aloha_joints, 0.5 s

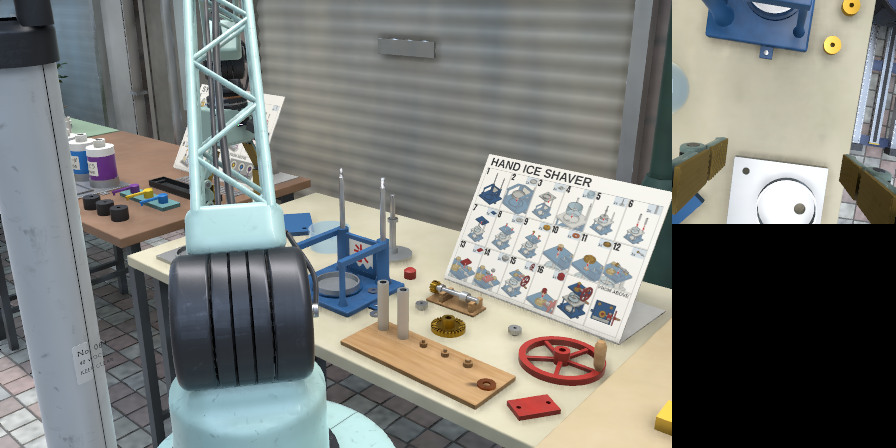R joints 38 48 79 0 54 -38, 747 -558 155, -2 0 -100, -1 100 0, 132. Torso joints 31. Base. Camera -507 412 686, 65 -68 -35, -73 -69 -3
[0.659, 0.835, 1.387, -0.008, 0.935, -0.664, 0.75, 0.031, 0.000, 0.000, 0.000]

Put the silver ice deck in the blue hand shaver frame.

[0.580, 0.990, 1.182, 0.005, 0.962, -0.600, 0.75, 0.031, 0.000, 0.000, 0.000]
